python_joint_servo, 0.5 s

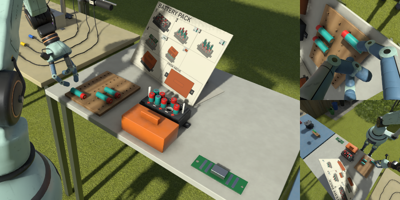R joints -44 37 104 -34 65 -23, 342 201 72, 1 -58 -81, -1 81 -58, 34, tips 0 28 102, 20 11 146, -20 12 147. Torso joints 271. Base. Camera -210 -535 662, 66 45 -60, 60 -80 6
arm.servo_j([-0.760, 0.647, 1.808, -0.594, 1.133, -0.395])
arm.gripper.move(0.034)
arm.move_thumb(0.000, 0.028, 0.102)
arm.move_index(0.020, 0.011, 0.146)
arm.move_middle(-0.020, 0.012, 0.147)
torso.move(0.271)
base.move(0.000, 0.000, 0.000)

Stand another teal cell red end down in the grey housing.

arm.servo_j([-0.752, 0.703, 1.804, -0.610, 1.087, -0.368])
arm.gripper.move(0.033)
